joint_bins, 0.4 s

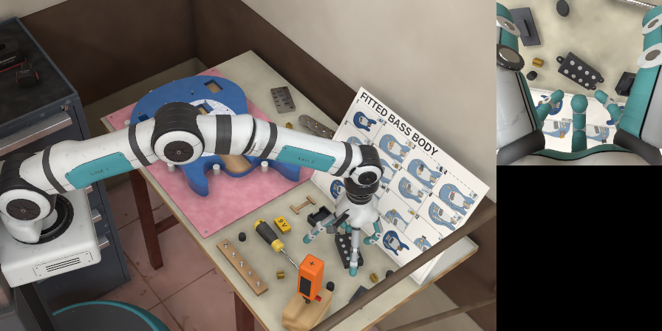R joints 15 62 52 0 65 -79, 753 -186 71, 0 0 -100, 43 90 0, 101, tips 0 -118 129, 110 -35 131, 21 30 147, 13 -17 96, -34 -11 147. Torso joints 665. Base. Camera 231 -989 1354, 21 64 -74, 94 -33 -2

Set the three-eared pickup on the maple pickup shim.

128 134 126 128 124 128 165 128 128 128 128 128 128 128 128 128 128 128 128 128 128 128 128 128 128 128
